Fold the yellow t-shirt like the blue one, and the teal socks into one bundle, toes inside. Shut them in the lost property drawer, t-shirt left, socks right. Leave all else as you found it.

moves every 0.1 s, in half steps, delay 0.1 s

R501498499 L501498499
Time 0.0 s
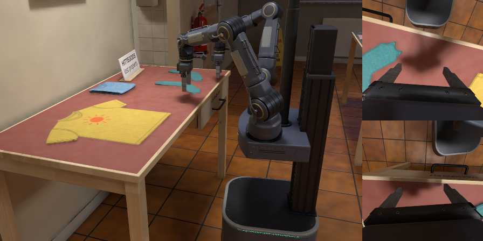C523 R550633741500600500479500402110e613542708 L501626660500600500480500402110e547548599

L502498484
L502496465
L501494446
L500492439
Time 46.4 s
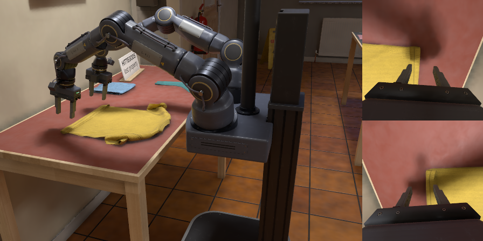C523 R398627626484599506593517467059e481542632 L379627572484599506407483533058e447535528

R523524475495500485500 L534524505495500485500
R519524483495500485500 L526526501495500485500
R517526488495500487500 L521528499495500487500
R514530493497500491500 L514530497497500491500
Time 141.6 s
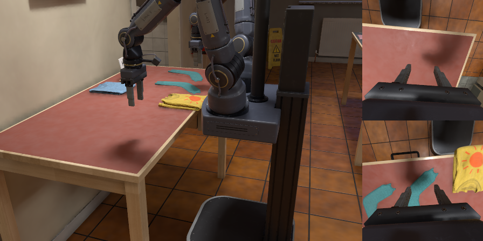C523 R520605701500600500466500406060e572495675 L457603548500600500466500406060e513493527

B494431500
B493427500
B493427500
B493425500
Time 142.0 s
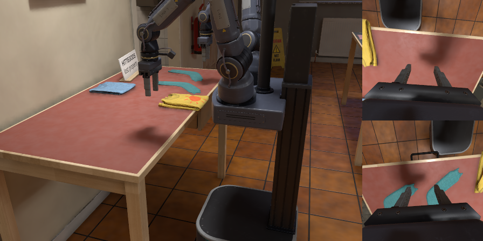C523 R532605728500600499466500406060e585495702 L470603576500600500466500406060e526493554

B493424499
B493426499
B493427500
B493429500
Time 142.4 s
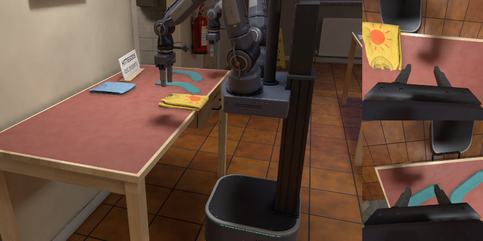C523 R548605761500600499466500406060e598495731 L485603609500600500466500406060e539493583

B494433500
B494435500
B494439500
B494443499
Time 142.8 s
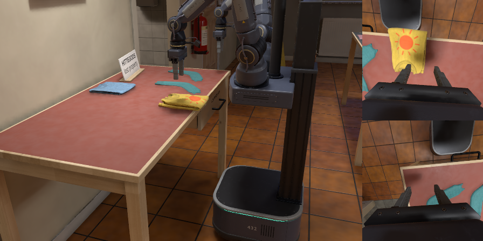C523 R558605783500600499466499406060e610495756 L495603631500600500466500406060e551493608

B495447499
B496454500
B496459500
B497466500
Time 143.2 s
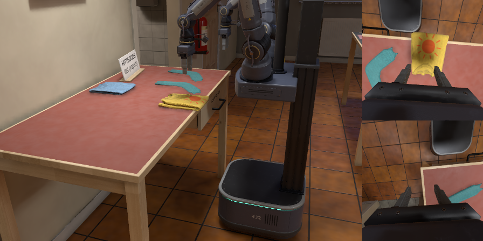C523 R567605803500600499466499406060e619495775 L504603651500600500466500406060e559493627

B498472500
B498479500
B498485500
B499492500
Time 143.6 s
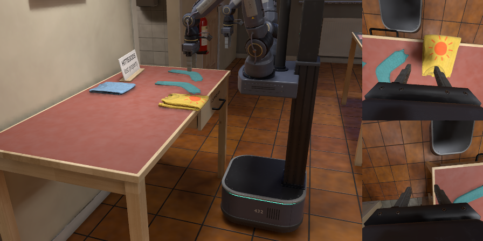C523 R572605813500600499466499406060e623495784 L509603661500600500466500406060e563493636

hold
hold
hold
hold
